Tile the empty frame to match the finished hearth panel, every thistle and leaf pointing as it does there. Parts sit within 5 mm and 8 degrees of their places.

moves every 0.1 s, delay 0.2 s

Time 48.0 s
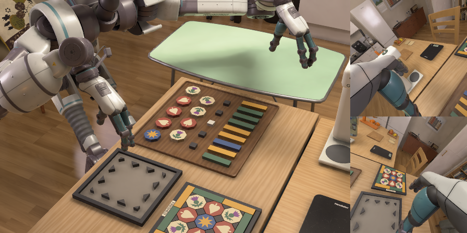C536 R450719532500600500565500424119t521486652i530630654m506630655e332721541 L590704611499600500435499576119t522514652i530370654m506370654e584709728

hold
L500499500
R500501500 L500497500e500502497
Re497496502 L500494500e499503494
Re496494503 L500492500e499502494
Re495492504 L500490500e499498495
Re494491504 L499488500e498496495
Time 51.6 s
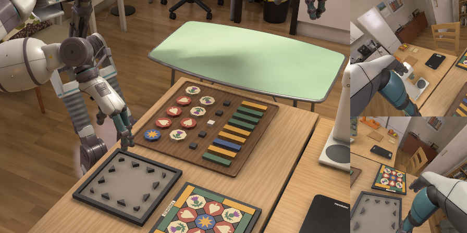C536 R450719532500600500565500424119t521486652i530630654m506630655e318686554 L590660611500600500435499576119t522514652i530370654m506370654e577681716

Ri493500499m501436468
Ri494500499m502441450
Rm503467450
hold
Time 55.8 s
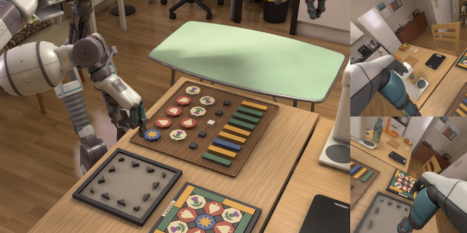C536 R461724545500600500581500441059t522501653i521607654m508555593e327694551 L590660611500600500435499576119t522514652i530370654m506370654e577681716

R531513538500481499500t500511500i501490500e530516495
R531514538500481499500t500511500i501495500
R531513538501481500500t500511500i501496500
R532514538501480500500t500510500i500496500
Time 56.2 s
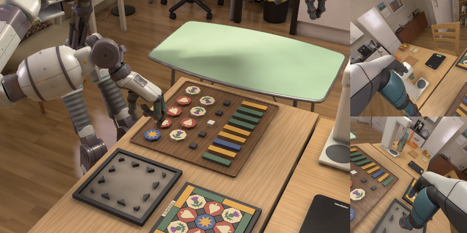C536 R475730561500600499594500466039t522514653i522593654m508554593e340702549 L590660611500600500435499576119t522514652i530370654m506370654e577681716

R532513537501480499500t500499500
R531514538501481499500t500502499i500492499m500500497
R531513538500481500500t500501500i500499500m500500501
R532513538500481500500t500504500m500500501e542512501
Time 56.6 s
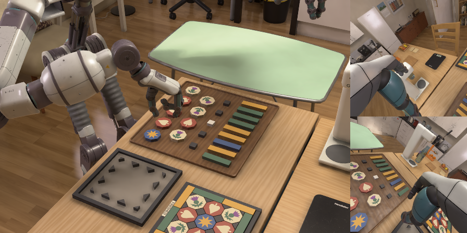C536 R489736578500600500600500495026t522525653i522589655m508554593e356710548 L590660611500600500435499576119t522514652i530370654m506370654e577681716

R532513537500481500500t500501500i500501500e542510502
R531513538501481499500t500504499i500495499m500500498e542511505
R531513538501481499500t500502500i500501500m500500501
R531513538501481500500t500502500i500499500m501500500
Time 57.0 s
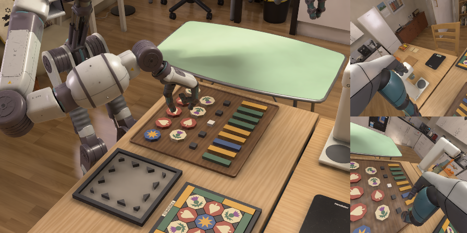C536 R502741594500600499597500523024t522526653i523587654m508554593e374716548 L590660611500600500435499576119t522514652i530370654m506370654e577681716

R531513538500481500500t500505500i500496500m500500498
R531514537500481499500t499500501i499502501m500500501
R531515536500481499500
R530516535501481500500m500500502
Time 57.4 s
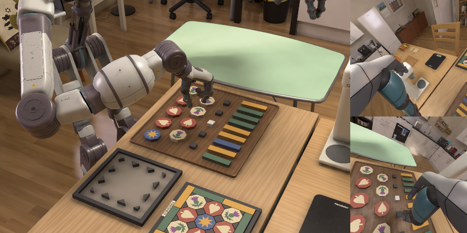C536 R516747610500600500587500550019t522530653i523585654m509554592e394720552 L590660611500600500435499576119t522514652i530370654m506370654e577681716

R528518534501481500500t500499500
R525520531500482499500
R522523527500483499500
R517525521500486500500
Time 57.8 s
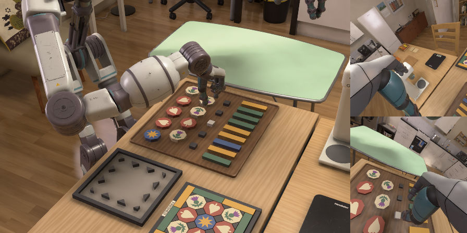C536 R529754625500600500569500573022t521529654i522588655m509554593e413723558 L590660611500600500435499576119t522514652i530370654m506370654e577681716

R513526516500489500500e519505513
R508523510500493499500e510505509
R504519504500497499500
R501514501
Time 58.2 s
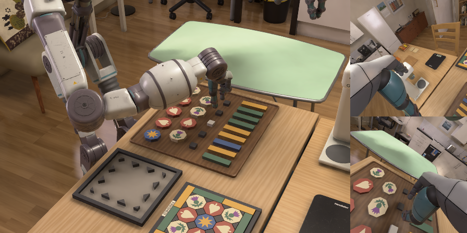C536 R536765635500600500552500586022t521528654i522588655m509554593e425726566 L590660611500600500435499576119t522514652i530370654m506370654e577681716

R499509500500500500500
R499504500
hold
hold
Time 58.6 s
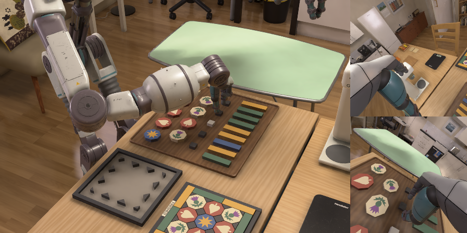C536 R538771636500600500549500587022t521528654i522588655m509554593e425728568 L590660611500600500435500576119t522514652i530370654m506370654e577681716

R500504502
R499507504
R499511504
R500513502
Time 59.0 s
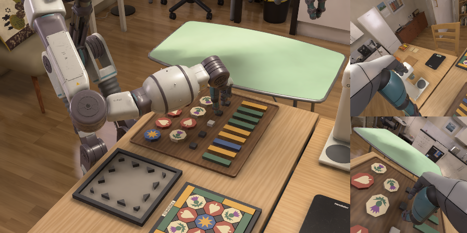C536 R537772637500600500549500587022t521528654i522588655m509554593e425728568 L590660611500600500435499576119t522514652i530370654m506370654e577681716

R500514501
R500512500
R500509500
R499508500
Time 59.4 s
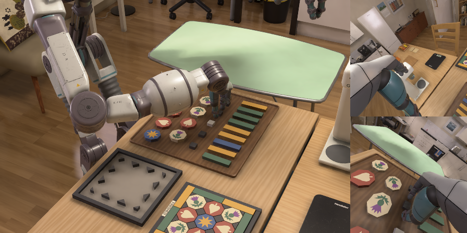C536 R537778637500600500549500587022t521528654i522588655m509554593e425731569 L590660611500600500435499576119t522514652i530370654m506370654e577681716

hold
Ri500501500
hold
hold
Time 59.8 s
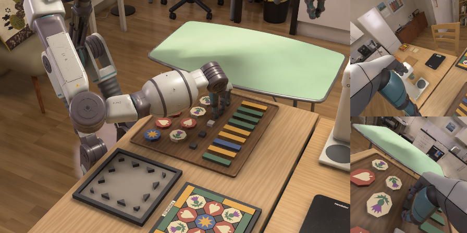C536 R537778638501600501549499587022t521528653i522587655m509554593e424731570 L590660611500600500435500576119t522514652i530370654m506370654e577681716

R500503499t500502500i500498500
R500499499i500499500
R500499500t501505499i501495499m500500498
Rt501508498i501491498m500499496
Rt501509498i501491498
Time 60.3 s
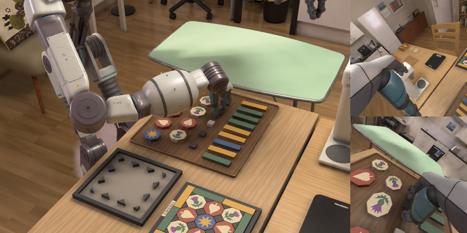C536 R537778637500600500549500587020t521530653i522587655m509554593e424731570 L590660611500600500435499576119t522514652i530370654m506370654e577681716

Rt500498501i500503501m500501502
R500499500t499498502i499502502
Rt499498501i499502501
Rt500505499i501494499m500500498
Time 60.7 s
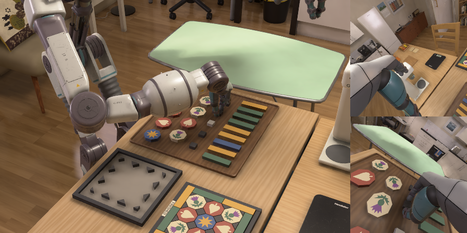C536 R537778638500600500549500587013t522535653i523582654m509554591e424731570 L590660611500600500435500576119t522514652i530370654m506370654e577681716

Rt500502500i500498500m500500501
Rt500504500i500497500m500500501
Ri500497501
Rt500504500i501496500
